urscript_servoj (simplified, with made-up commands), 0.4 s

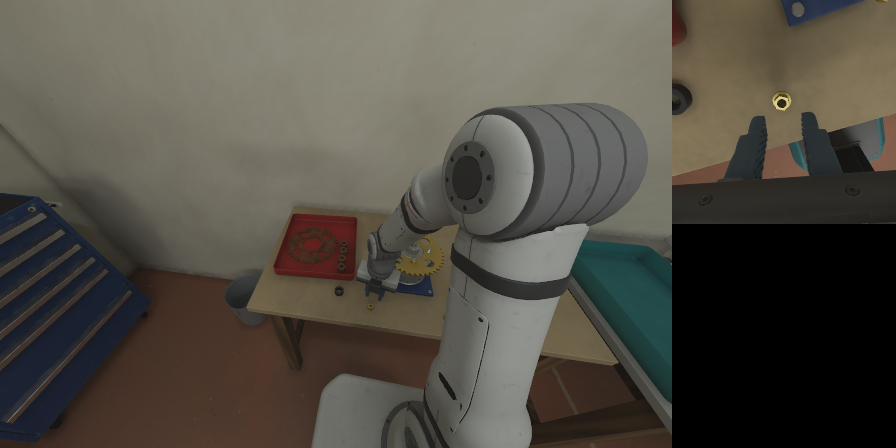R joints -19 15 137 0 28 31, 389 113 80, 0 0 -100, -21 -98 0, 28. Torso joints 465. Base. Head 10 42. Camera 6 165 703, 73 13 -67, 18 -98 0
servoj([-0.3333, 0.2596, 2.3917, -0.0052, 0.4869, 0.5456])
rq_move(190)
set_torso([0.465])
set_base([0.000, 0.000, 0.0000])
set_head([0.1762, 0.7339])

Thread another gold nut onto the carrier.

servoj([-0.3421, 0.3530, 2.4146, 0.0107, 0.3695, 0.3038])
set_head([0.1738, 0.7323])
